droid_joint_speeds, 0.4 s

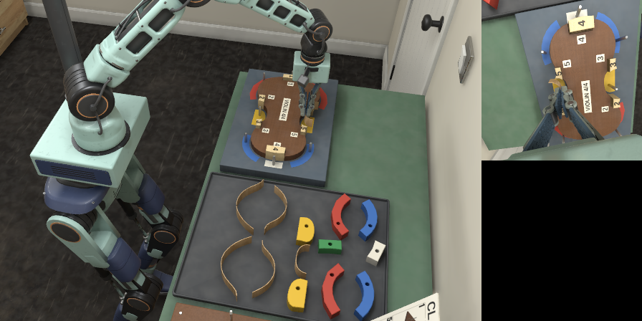R joints -32 43 -4 82 3 55 111, 534 280 108, 0 0 -100, -99 -10 0, 1. Torso joints 408. Base. Camera 578 -859 1150, -14 65 -75, 98 20 0

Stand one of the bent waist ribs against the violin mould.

[-0.01, 0.02, 0.00, 0.04, 0.00, -0.06, 0.00, 1.00, 0.000, 0.000, 0.000, 0.000]
